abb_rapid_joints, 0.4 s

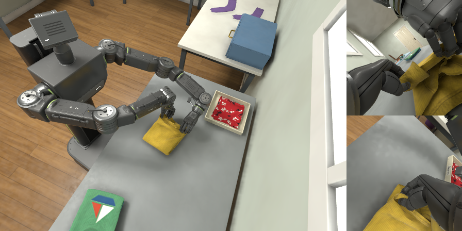R joints 94 -16 -100 58 101 -73 -15, 458 179 865, -2 -46 -89, 3 89 -46, 2, tips 13 34 104, 18 49 105, 3 49 105, -11 46 103, -23 46 92. L joints 70 37 -72 49 143 -80 -93, 592 173 864, -2 -52 -85, 3 85 -52, 4, tips 15 -35 102, 17 -51 105, 3 -51 105, -11 -47 102, -23 -48 92. Torso joints 626. Base. Camera 751 -331 1797, -22 49 -84, 83 55 10
T_ROB_R: MoveAbsJ [93.9,-16.0,-99.7,58.3,101.3,-73.3,-15.1], vmax, fine, tool0;
T_ROB_R: g_MoveTo 2.0;
T_ROB_R: Set_thumb [12.6,34.1,103.6];
T_ROB_R: Set_index [17.9,48.7,105.4];
T_ROB_R: Set_middle [3.0,48.6,105.0];
T_ROB_R: Set_ring [-11.0,45.5,103.1];
T_ROB_R: Set_little [-23.4,45.7,91.8];
T_ROB_L: MoveAbsJ [70.0,36.7,-71.7,49.1,143.0,-80.1,-92.5], vmax, fine, tool0;
T_ROB_L: g_MoveTo 3.8;
T_ROB_L: Set_thumb [14.7,-34.7,102.4];
T_ROB_L: Set_index [17.3,-51.1,105.0];
T_ROB_L: Set_middle [3.3,-51.2,105.1];
T_ROB_L: Set_ring [-10.7,-46.5,102.5];
T_ROB_L: Set_little [-22.8,-48.1,92.1];
Set_torso [625.8];
Set_base [0.0,0.0,0.0];

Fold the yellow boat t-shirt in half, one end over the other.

T_ROB_R: MoveAbsJ [91.8,-18.7,-99.1,54.5,99.2,-74.2,-15.9], vmax, fine, tool0;
T_ROB_R: g_MoveTo 0.0;
T_ROB_R: Set_thumb [14.0,45.8,99.1];
T_ROB_R: Set_index [17.5,41.4,103.0];
T_ROB_R: Set_middle [3.3,45.0,103.3];
T_ROB_R: Set_ring [-10.7,44.1,102.6];
T_ROB_R: Set_little [-23.4,44.7,91.8];
T_ROB_L: MoveAbsJ [73.3,36.8,-81.7,45.5,151.9,-80.1,-97.8], vmax, fine, tool0;
T_ROB_L: g_MoveTo 0.0;
T_ROB_L: Set_thumb [14.4,-42.7,99.3];
T_ROB_L: Set_index [17.7,-43.9,102.6];
T_ROB_L: Set_middle [3.5,-47.6,103.7];
T_ROB_L: Set_ring [-10.6,-46.3,102.4];
T_ROB_L: Set_little [-22.9,-48.1,92.1];
Set_base [-0.2,0.1,0.0];
